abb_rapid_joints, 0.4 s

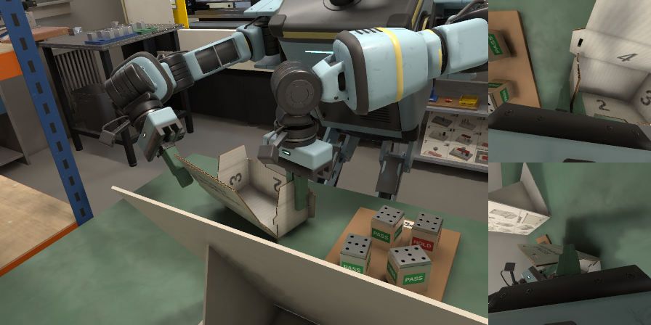R joints 113 27 -66 67 102 -68 49, 686 -81 100, 18 68 -71, -19 -68 -71, 0. L joints 138 19 -107 75 -74 81 -142, 605 104 57, 0 -1 -100, -25 -97 1, 2. Torso joints 298. Base. Camera 1111 377 445, -71 -53 -47, -56 82 -9
T_ROB_R: MoveAbsJ [113.2,26.7,-66.3,66.9,101.8,-68.0,49.0], vmax, fine, tool0;
T_ROB_R: g_MoveTo 0.0;
T_ROB_L: MoveAbsJ [137.8,19.0,-106.9,75.2,-73.7,81.1,-141.7], vmax, fine, tool0;
T_ROB_L: g_MoveTo 2.2;
Set_torso [297.9];
Set_base [0.0,0.0,0.0];

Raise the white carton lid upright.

T_ROB_R: MoveAbsJ [112.3,33.6,-68.0,86.3,99.0,-64.2,62.3], vmax, fine, tool0;
T_ROB_R: g_MoveTo 1.4;
T_ROB_L: MoveAbsJ [137.2,18.5,-107.3,74.9,-74.1,81.0,-141.7], vmax, fine, tool0;
T_ROB_L: g_MoveTo 0.1;
Set_base [0.2,-0.2,0.0];
